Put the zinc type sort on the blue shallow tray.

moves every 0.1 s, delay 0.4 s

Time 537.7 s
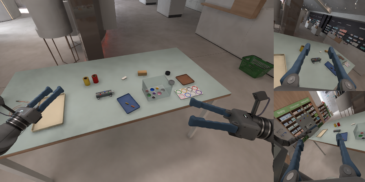C545 R544587316408507539539538584124e600633224 L403602359529496596591470471070e355593219

L518518532493480506492
L523522537490479507500
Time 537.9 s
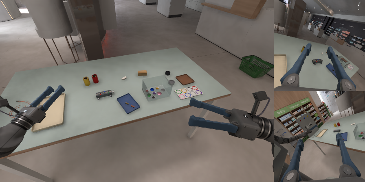C545 R544587316408507539539538584124e600633224 L403603360522496598593471478062e353589223

L527526541487479507493
L530529543483481506500
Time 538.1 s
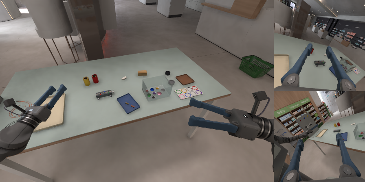C545 R544587316408507539539538584124e600633224 L404605364512497599596474488054e354592229

L531532544480483505500
L531534543477486503500
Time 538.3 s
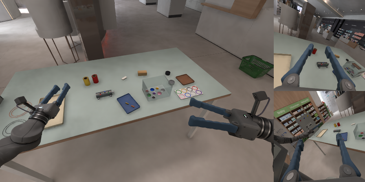C545 R544587316408507539539538584124e600633224 L407608369501501600597476500046e358600236

L531535541476489502500
L529536539475492501500
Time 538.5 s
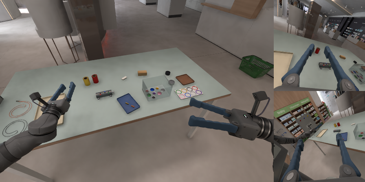C545 R544587316408507539539538584124e600633224 L411612376490508599597480512039e365608246

L528537536474495499500
L525537533473497498500
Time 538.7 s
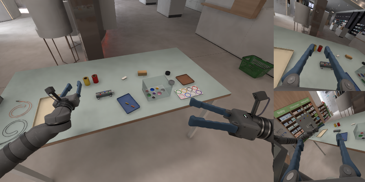C545 R544587316408507539539538584124e600633224 L416617383481519596596484522039e374614257

L523536530473498497500
L521536526473500496500
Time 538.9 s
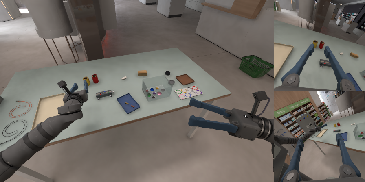C545 R544587316408507539539538584124e600633224 L420623389476531592595488529039e382616267

L520536523474502496500
L517534519475503495500
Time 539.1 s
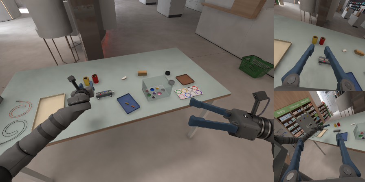C545 R544587316408507539539538584124e600633224 L424629395474544586594492532039e390617275

L514531515478503495500
L510525511482503496500
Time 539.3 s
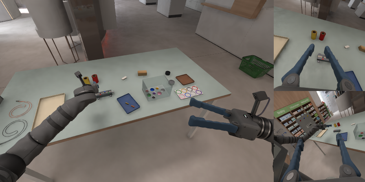C545 R544587316408507539539538584124e600633224 L427634399474556579594495534039e396615282

L507520507486503497500
L505513504490502498500
